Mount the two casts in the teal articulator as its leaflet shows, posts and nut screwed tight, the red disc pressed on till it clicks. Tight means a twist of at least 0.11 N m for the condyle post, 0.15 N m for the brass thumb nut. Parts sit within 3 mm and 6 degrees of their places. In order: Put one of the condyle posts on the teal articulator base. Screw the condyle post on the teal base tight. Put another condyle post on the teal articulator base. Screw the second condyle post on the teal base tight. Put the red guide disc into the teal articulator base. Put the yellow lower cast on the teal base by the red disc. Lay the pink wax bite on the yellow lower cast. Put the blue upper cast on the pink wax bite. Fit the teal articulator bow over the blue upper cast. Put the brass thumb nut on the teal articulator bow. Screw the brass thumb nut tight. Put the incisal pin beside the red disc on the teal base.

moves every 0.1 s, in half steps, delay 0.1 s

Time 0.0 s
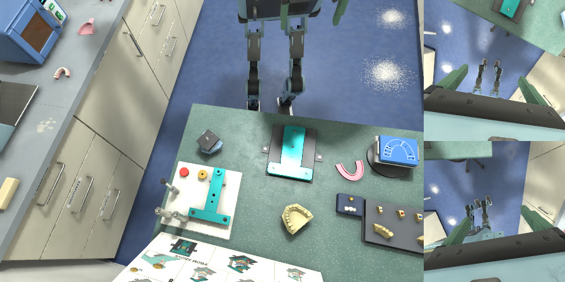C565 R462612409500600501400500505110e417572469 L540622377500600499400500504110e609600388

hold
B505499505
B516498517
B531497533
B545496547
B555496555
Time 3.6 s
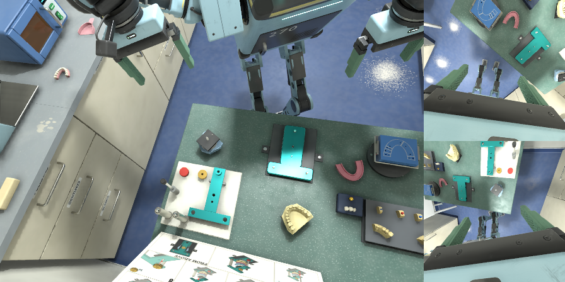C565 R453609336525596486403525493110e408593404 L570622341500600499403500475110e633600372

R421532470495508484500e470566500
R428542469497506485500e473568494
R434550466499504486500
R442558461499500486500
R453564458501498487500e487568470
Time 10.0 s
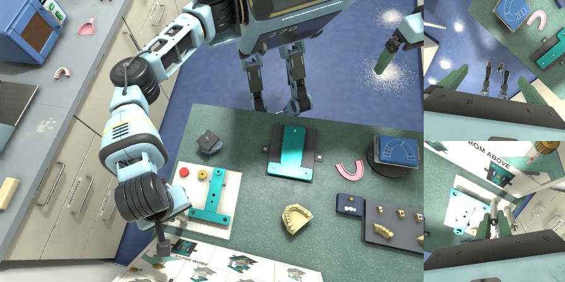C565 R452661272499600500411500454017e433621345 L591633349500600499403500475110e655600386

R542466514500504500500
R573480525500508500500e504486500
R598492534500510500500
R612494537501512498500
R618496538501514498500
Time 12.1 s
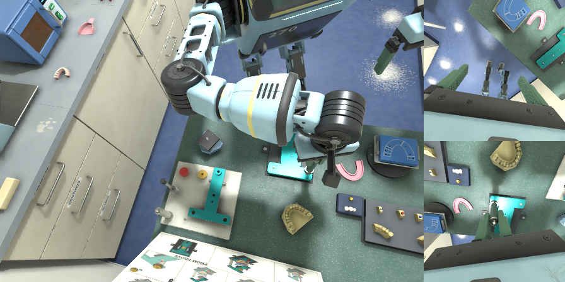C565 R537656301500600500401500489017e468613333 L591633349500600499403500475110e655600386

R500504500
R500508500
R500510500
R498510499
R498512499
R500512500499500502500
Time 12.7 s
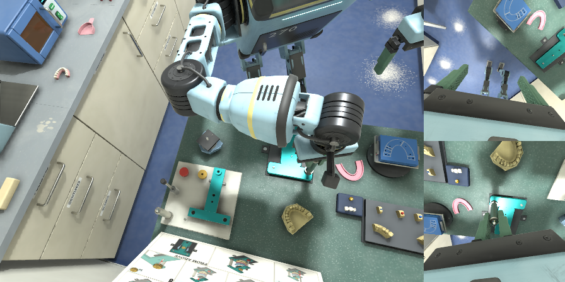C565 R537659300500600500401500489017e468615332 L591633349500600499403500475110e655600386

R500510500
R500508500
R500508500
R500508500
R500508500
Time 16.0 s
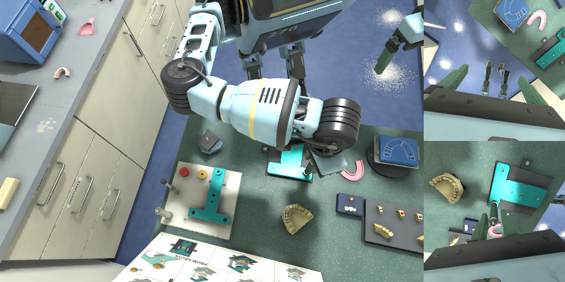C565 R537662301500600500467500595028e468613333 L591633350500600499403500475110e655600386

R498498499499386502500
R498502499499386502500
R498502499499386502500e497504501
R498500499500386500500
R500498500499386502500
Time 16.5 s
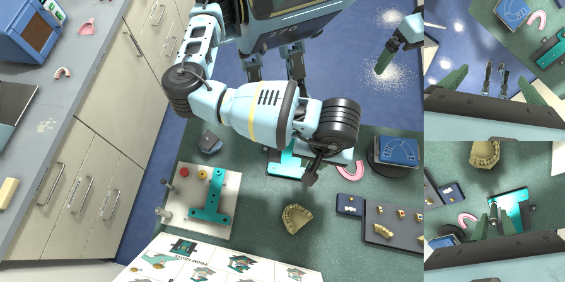C565 R537662300499600500400499508028e468616332 L591634349500600499403500475110e655601386

R501498498499388502500
R501502498499386502500e500502500
R499502497500386500500
R498498499499386502500
R500500500499386502500
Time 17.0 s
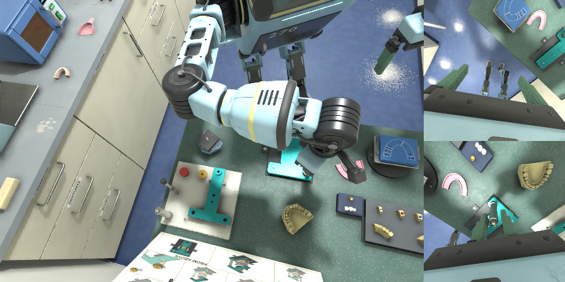C565 R537662300499600499444499417028e468618332 L591633349500600499403500475110e655600386

R503500499499386502500e500502500
R501500498499386502500
R500500500499386502500
R500504500501388503500e501506498
R502500501500388500500
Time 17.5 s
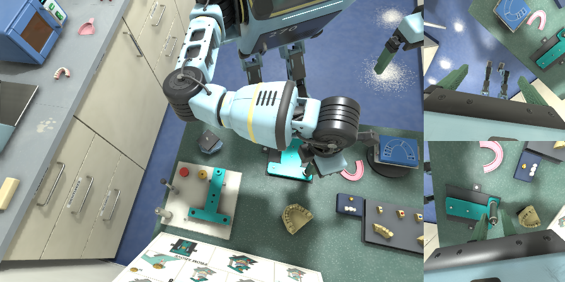C565 R537662300499600498535499406028e468620331 L591633350500600499403500475110e655600386

R502498501500386500500
R500500500499386502500e497504501
R500500500499386502500
R502500501499386502500
R502502501500386500500
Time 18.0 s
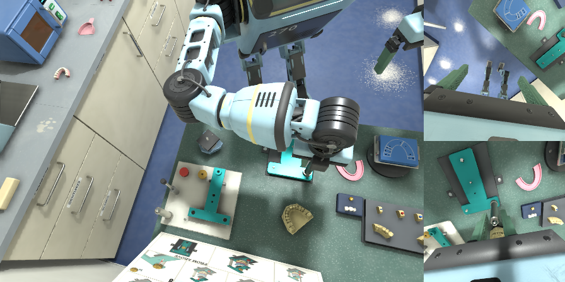C565 R537662300500600499599500484028e468621331 L591633350500600499403500475110e655600386

R500500500500386500500e501504498
R499500502499388502500
R499498502499420502500
R502496501500464500500
hold
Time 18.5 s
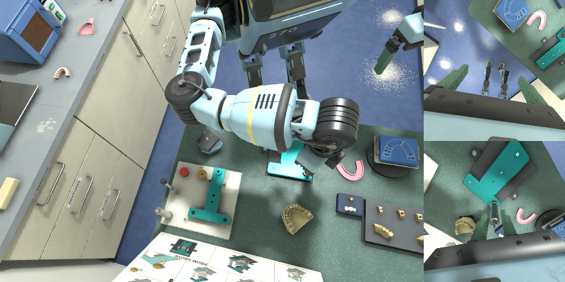C565 R537662300500600499570501572028e468623331 L591633349500600499403500475110e655601386

hold
R499500497
R499500497500500500481
hold
hold
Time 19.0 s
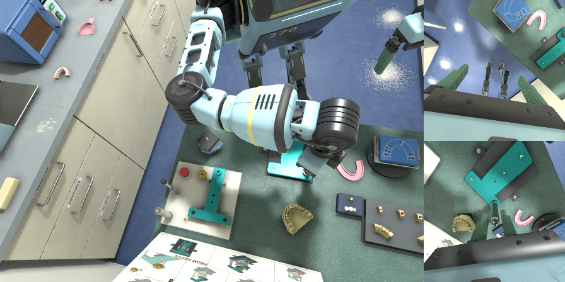C565 R537662300500600500567500574023e468623331 L591633349500600499403500475110e655601386

hold
R498500499500510500500
R498500499500548500500e496488503
R498500499500590500500
R500500500500610500500
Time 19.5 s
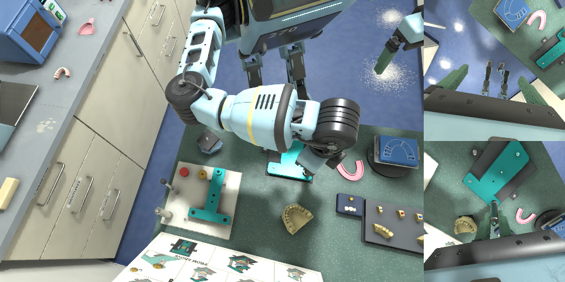C565 R537662300500600500577500564017e468622331 L591633350500600499403500475110e655600386

R500500500501614498500
R500500500501614498500e500494500
R500500500503614499500
R500500500501614498500
R500500500501612498500e497490501
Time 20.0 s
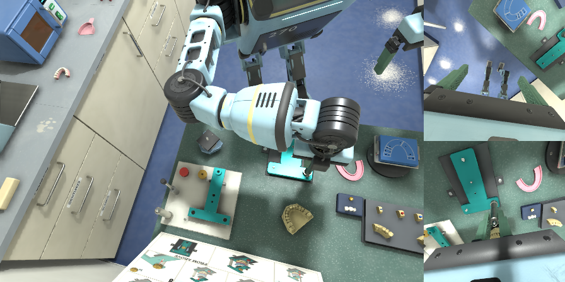C565 R537662300500600499594500466017e468621331 L591633350500600499403500475110e655600386

R500500500502612497500
R500500500502614497500
R500500500502614497500e496498500
R502500501502614497500
R502500501501614498500e497492501
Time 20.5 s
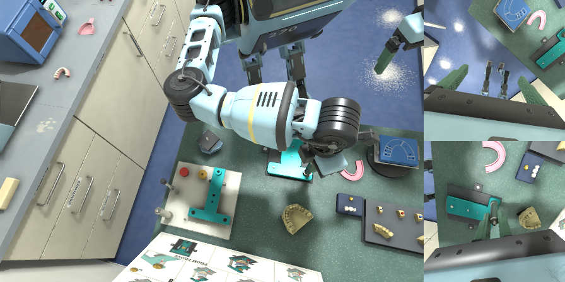C565 R537662300499600499507500400017e468619332 L591633350500600499403500475110e655600386

R500500500501614498500
R501500498501614498500e496490503 Le499498502
R500500500501614498500
R500500500499614497500
R500500500501614498500e499490502
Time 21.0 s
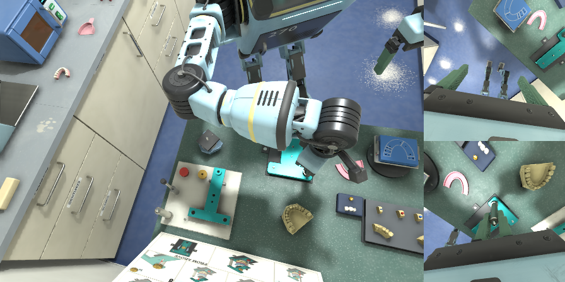C565 R537662300499600500416499445017e468617332 L591633350500600499403500475110e655600386

R500500500501614498500
R500500500499614497500
R500500500501614498500e496492503
R500500500501614498500
R500502500499614497500e495486504
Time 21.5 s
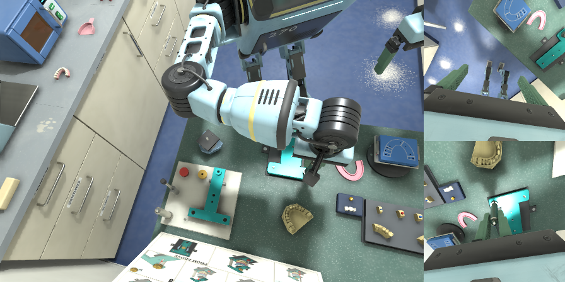C565 R537662300499600500407499537017e468615332 L591633349500600499403500475110e655600386

R500502500499614497500
R500502500501614498500
R500502500500606496500
R500502500499568497500
hold
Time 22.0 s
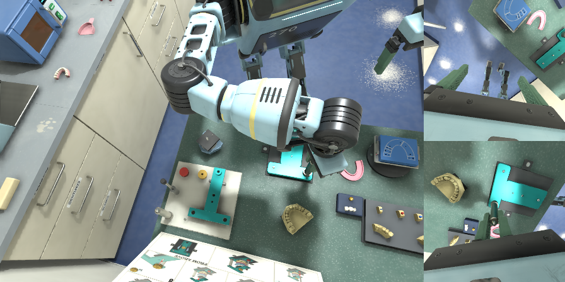C565 R537662300499600500484500599017e468613333 L591633349500600499403500475110e655600386

hold
hold
R500502500499500497511
hold
hold
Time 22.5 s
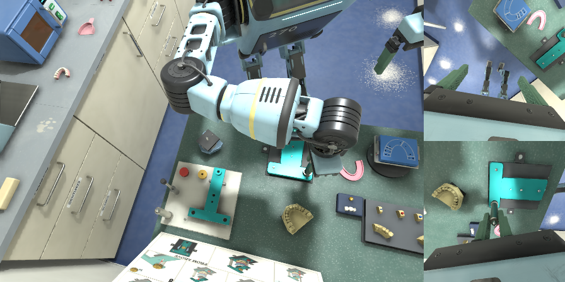C565 R537662300500600500495500600025e468613333 L591633350500600499403500475110e655600386

R500498500
R500498500500474500500e499494502
R500498500499430502500
R500500500499398502500
R500502500500388500500e499512497
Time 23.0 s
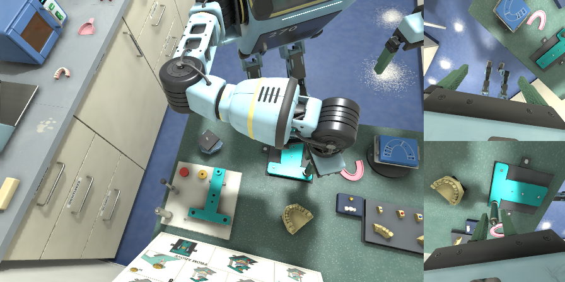C565 R537662300500600499462501593028e467614333 L591633350500600499403500475110e655600386

R500500500500386500500
R500500500497386501500
R500502500497386501500e501506498
R500500500499386502500
R500498500499386502500
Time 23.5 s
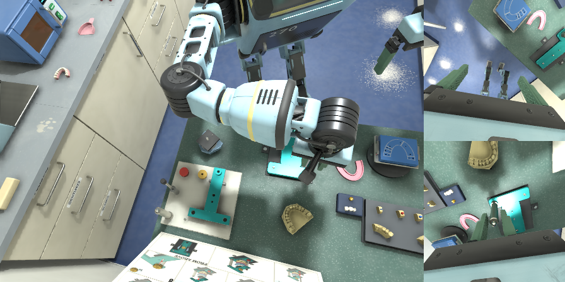C565 R537662300500600499403500523028e467615332 L591634349500600499403500475110e655600386

R500498500500386500500e501506498
R500502500500386500500
R501500498499386502500
R500502500497386501500e501508498
R500500500497386501500
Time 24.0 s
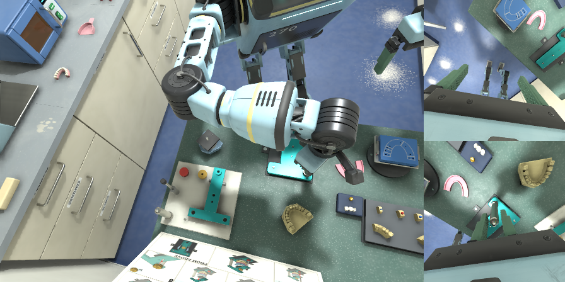C565 R537662300500600500432500427028e468618332 L591633349500600499403500475110e655599386

R500500500499386502500
R500500500499386502500e504504497
R500500500499388502500
R500498500498388499500
R500500500500386500500e501502498
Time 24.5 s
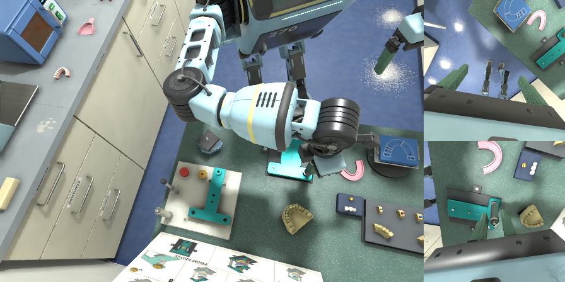C565 R537662300500600499530500405028e468620331 L591633349500600499403500475110e655600386

R498502499499386502500
R501500498497386501500
R501498498498386499500e497504501
R500500500499386502500 Le501502498
R500500500497386501500
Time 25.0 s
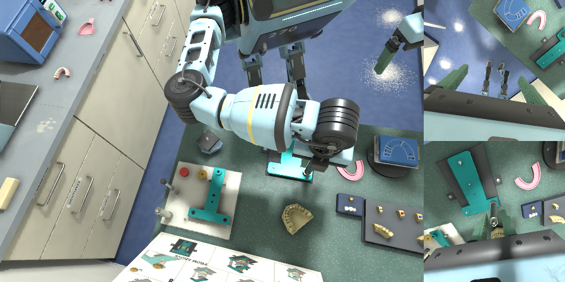C565 R537662300500600500598500480028e468621331 L591633350500600499403500475110e655599386

R500504500499386502500e497506501
R498498499500386500500
R500500500500412500481
R500502500500456500500
hold
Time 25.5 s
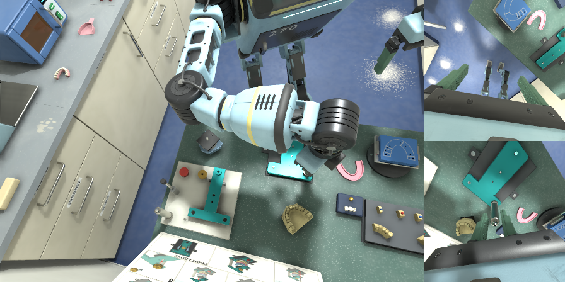C565 R537662300500600500571500571021e468623331 L591633350500600499403500475110e655600386

hold
R498498499500526500500
R498500499500572500500e497494501
R500500500500604500500
R500500500500614500500
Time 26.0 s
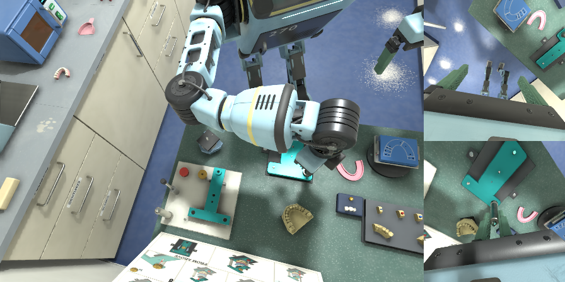C565 R537662300500600500582500557017e468622331 L591633349500600499403500475110e655600386

R500500500501614498500e500492500
R500500500501614498500
R500500500501614498500
R500500500501614498500e496490503
R500500500502614497500
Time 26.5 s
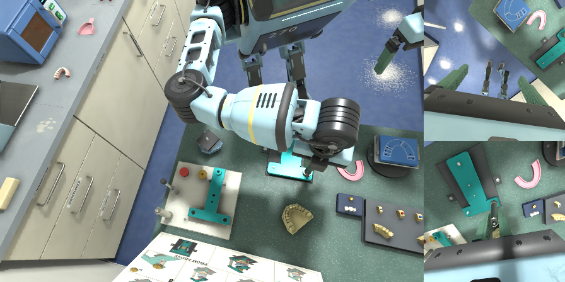C565 R537662300499600499585500447017e468620331 L591633349500600499403500475110e655600386

R500500500502614497500
R500500500502614497500
R500500500501614498500e496492500
R500500500499614497500
R500500500499614497500
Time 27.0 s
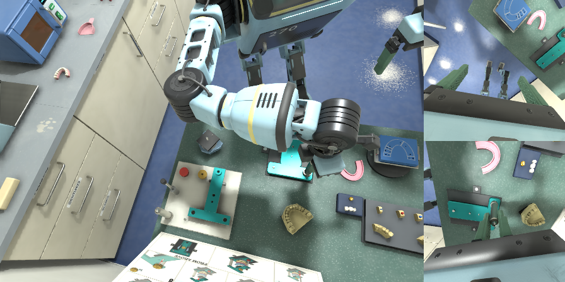C565 R537662300499600500506500400017e468619331 L591633349500600499403500475110e655600386

R500500500501614498500e496492503 Le498500499
R500500500501614498500
R500500500501614498500
R500500500501614498500e496492503
R500500500501614498500
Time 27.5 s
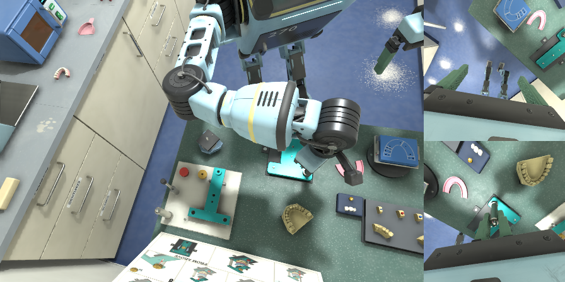C565 R537662300499600500416499446017e468618332 L591633350500600499403500475110e655600386

R500500500501614498500
R500500500499614497500e496490503
R500500500499614497500
R500500500499614497500e495486504
R500500500499614497500
